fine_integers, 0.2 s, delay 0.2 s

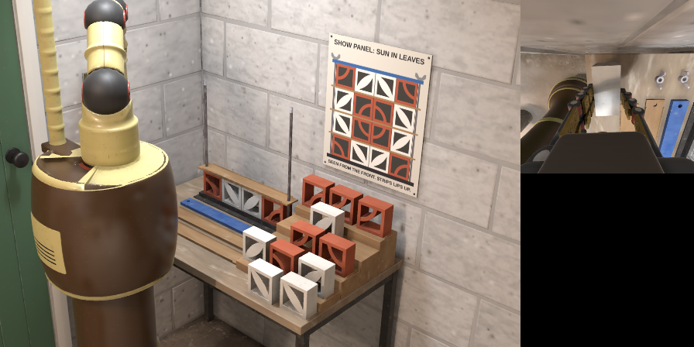R 321 422 95, 0 0 -100, 99 11 0, 49. Base. Camera -917 -1638 1255, 61 67 -41, 74 -67 1
32146,42161,9485,20959,23381,18,4882,0,0,0

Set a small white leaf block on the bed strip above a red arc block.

32178,42203,10085,20957,23382,15,3823,22,-6,0
